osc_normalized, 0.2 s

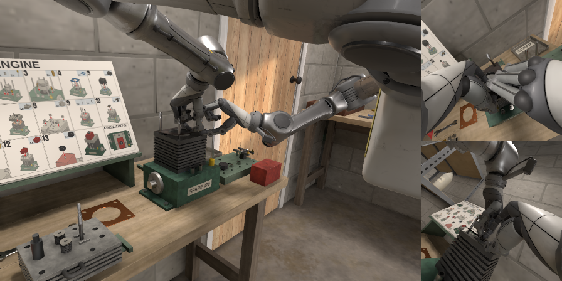R 598 -55 225, 66 56 -50, 38 32 87, 20, tips 14 25 134, 16 76 135, 7 47 80, -11 44 71. L 608 -30 208, -12 -9 -99, -99 1 12, 5, tips 17 -36 122, 19 -65 124, 7 -48 69, -11 -45 62. Base. Camera 42 512 422, 64 -71 -29, -73 -68 6

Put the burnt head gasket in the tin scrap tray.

[0.018, 0.015, 0.005, 0.000, 0.000, 0.000, 0.62, 0.000, 0.000, 0.000, 0.000, 0.000, 0.000, 0.000, 0.000, 0.000, 0.000, 0.000, 0.000, 0.000, 0.000, 0.000, 0.000, 0.000, 0.000, 1.00, 0.000, 0.000, 0.000, 0.000, 0.000, 0.000, 0.000, 0.000, 0.000, 0.000, 0.000, 0.000, 0.000, 0.000, 0.000]
